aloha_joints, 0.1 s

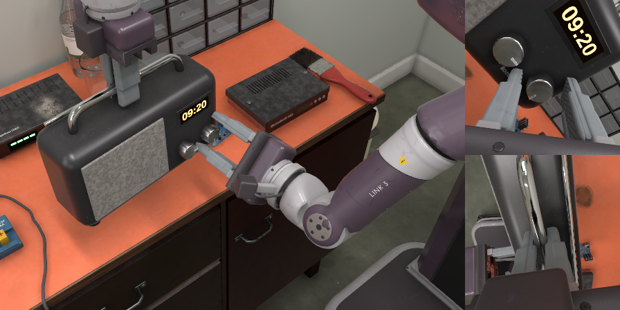R joints 18 45 11 76 1 45 -25, 539 -340 290, 5 0 -100, 12 -99 1, 12. L joints -38 85 47 16 -49 -68 -112, 426 -297 172, 13 -99 1, -71 -9 70, 43. Torso joints 859. Camera 761 166 741, -43 -53 -73, -78 62 0
[-0.666, 1.484, 0.821, 0.280, -0.853, -1.193, -1.955, 0.46, 0.307, 0.790, 0.195, 1.327, 0.012, 0.780, -0.439, 0.12, 0.859]

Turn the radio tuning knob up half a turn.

[-0.665, 1.483, 0.824, 0.281, -0.853, -1.196, -1.956, 0.46, 0.306, 0.786, 0.191, 1.327, 0.010, 0.792, -0.437, 0.00, 0.859]
